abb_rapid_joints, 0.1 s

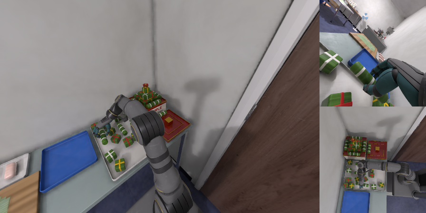R joints 5 27 -2 84 53 80 -108, 503 102 80, 1 25 -97, 5 97 25, 23, tips 13 21 104, 17 58 105, 3 57 105. Torso joints 372. Base. Camera 7 103 560, 62 -51 -59, -64 -77 0
MoveAbsJ [4.8,26.5,-1.7,83.9,53.0,80.1,-108.4], vmax, fine, tool0;
g_MoveTo 23.4;
Set_thumb [13.0,21.3,104.1];
Set_index [17.1,57.6,104.6];
Set_middle [2.8,57.2,105.0];
Set_torso [372.4];
Set_base [0.0,0.0,0.0];

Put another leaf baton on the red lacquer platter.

MoveAbsJ [8.8,16.9,-5.3,91.9,52.6,78.5,-104.8], vmax, fine, tool0;
g_MoveTo 8.8;
Set_thumb [13.8,32.5,101.3];
Set_index [17.0,52.0,103.1];
Set_middle [3.1,52.1,103.4];
Set_base [0.1,-0.1,0.0];
